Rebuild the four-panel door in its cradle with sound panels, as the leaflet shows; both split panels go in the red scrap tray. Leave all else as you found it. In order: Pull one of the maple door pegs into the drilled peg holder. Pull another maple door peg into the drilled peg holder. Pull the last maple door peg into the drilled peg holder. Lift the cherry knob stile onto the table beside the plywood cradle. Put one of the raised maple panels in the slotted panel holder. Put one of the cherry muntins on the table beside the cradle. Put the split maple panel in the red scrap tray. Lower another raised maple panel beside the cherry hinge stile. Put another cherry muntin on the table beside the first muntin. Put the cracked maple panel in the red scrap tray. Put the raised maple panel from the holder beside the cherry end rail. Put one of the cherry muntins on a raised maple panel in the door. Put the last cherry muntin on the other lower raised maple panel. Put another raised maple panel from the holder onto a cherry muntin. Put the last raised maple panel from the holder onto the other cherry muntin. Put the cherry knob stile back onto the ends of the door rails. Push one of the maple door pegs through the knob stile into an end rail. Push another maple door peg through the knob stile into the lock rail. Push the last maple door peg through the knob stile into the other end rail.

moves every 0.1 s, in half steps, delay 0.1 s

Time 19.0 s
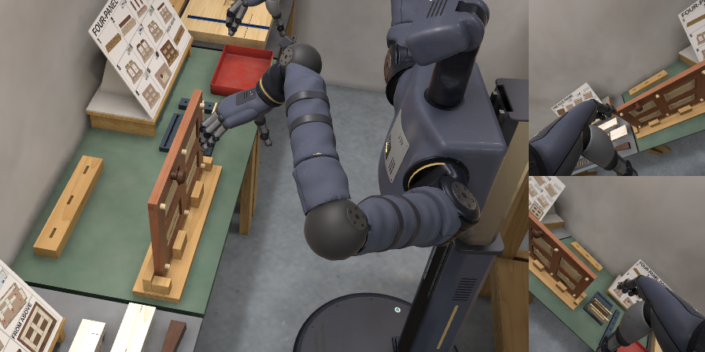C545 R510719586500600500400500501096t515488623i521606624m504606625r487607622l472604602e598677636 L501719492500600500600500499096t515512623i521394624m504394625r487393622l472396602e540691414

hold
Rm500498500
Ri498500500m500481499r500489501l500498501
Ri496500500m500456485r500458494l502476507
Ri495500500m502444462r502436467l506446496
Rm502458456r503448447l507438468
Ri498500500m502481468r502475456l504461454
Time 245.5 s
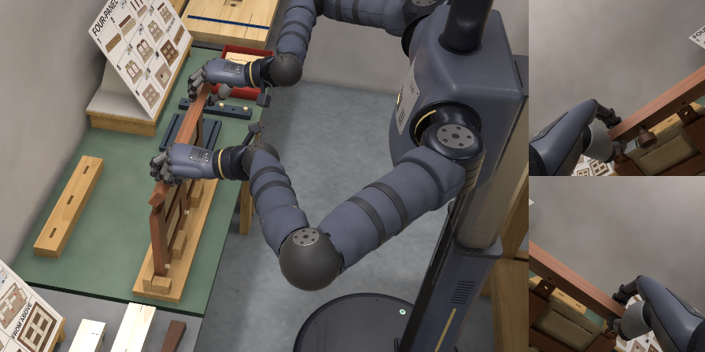C545 R478747557447584511417446515014t515530625i524559625m507559626r490543556l478542551e545719627 L466748493447584511583554485014t515469625i524440626m506439625r490457556l478458551e531701407

R503504499499500502500 L504502499
R504508499 L506506500499500502500
R504510501 L504508499
R502510501 L502510501
R502510501 L500510500
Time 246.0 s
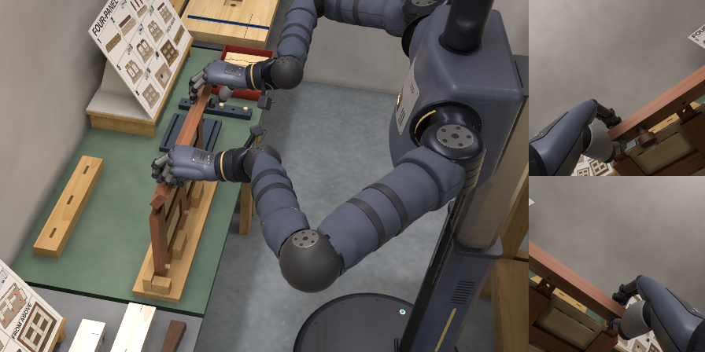C545 R479749557447584511418446515014t515530625i524559625m507559626r490543556l478542551e545720627 L467749493446584511582555485014t515469625i524440626m506439625r490457556l478458551e531703407

R500510500 L500510500
R497506501 L497506501
R496502501 L496502501
R491500501 L493500502t500485496m500505498
R489498502499500496500 L489500502499500496500
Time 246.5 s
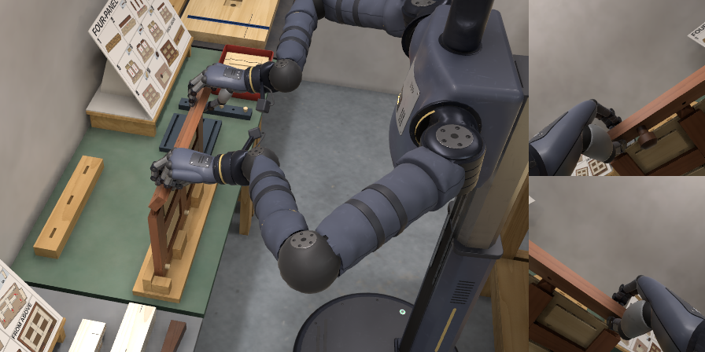C545 R478751557447584511418446515014t515530625i524559625m507559626r490543556l478542551e546721627 L466751493446584511582555485014t515469625i524440626m506439625r490457556l478458551e531704408

R486496504497500490500 L486498504498500489500
R484496503497500484500 L484498503495500483500
R484496503496500475500e488472498 L485498501494500475500
R486494504494500468500 L487498502495500466500
R486494504493500464500e493484502 L487498502493500464500e485456520
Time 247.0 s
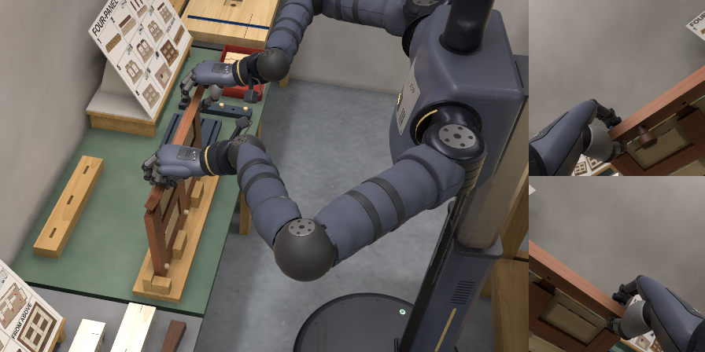C545 R474750558463593508409463517014t515530625i524559625m507559626r490543556l478542551e543716626 L463750494464593508591537484014t515469625i524440626m506439625r490457556l478458551e528697411

R487498502493500464500e486480491 L487502502493500464500e484458522
R489500502493500464500 L487504500493500464500e486466523
R490502503495500465500 L491506501493500464500i498510496e484472526
R494504500495500471500 L496510501493500470500
R498506499495500477500 L500512500495502477500
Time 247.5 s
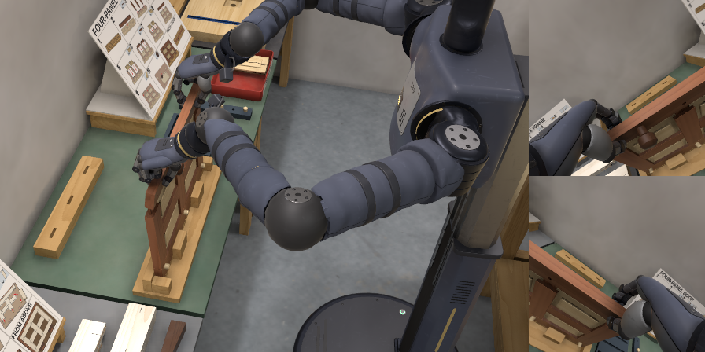C545 R473750558493600503402492518014t515530625i524559625m507559626r490543556l478542551e540712624 L461750494492600503598508483014t515469625i524440625m506440625r490457556l478458551e525689416

R502506501 L503512499
R504508499 L505512498
hold
hold
hold
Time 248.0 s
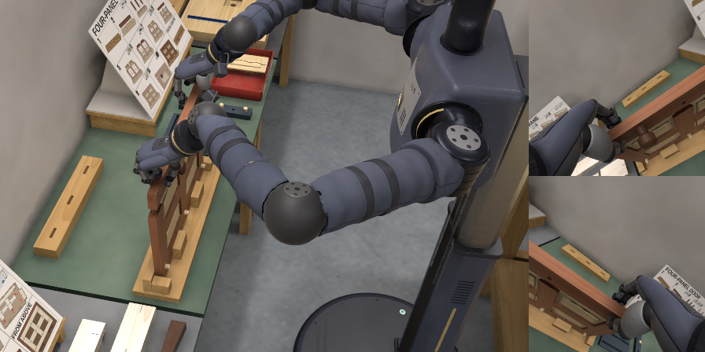C545 R474750558500600501402500518014t515530625i524559625m507559626r490543556l478542551e539711623 L462750494499600501598501482014t514469625i524441625m506440625r490457556l478458551e524688418

R497492501 L498496499
R498480499 L500484500500500500500
R500478500502500507500 L501480498501500504500
R504482499502500511500 L504482499501500509500
R508490501502500513500 L507490498502500513500
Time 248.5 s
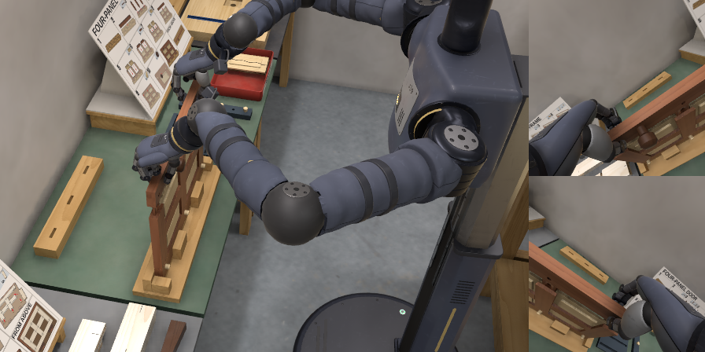C545 R474747558497600502402497518014t515530625i524559625m507559626r490543556l478542551e539710623 L462748494498600502598502482014t515469625i524440625m506440625r490457556l478458551e524687417

R509496499502500513500 L507496498503500516500
R507500498504500514500 L507502498503500516500
R504502499504500514500 L505502498504500514500
R504502499503500516500 L505502498502500513500e505504491
R507500498503500516500 L507500498501500515500
